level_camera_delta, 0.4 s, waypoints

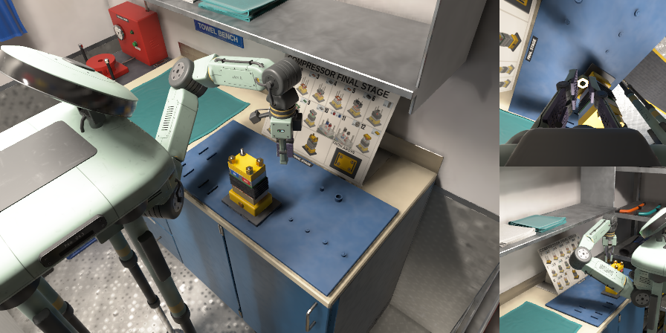R 34 721 769, 0 100 0, -19 0 -98, 18. Base. Camera 912, -6 70 71, 100 9 0

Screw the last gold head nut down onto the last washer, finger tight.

R460471516500433500491 B500500500
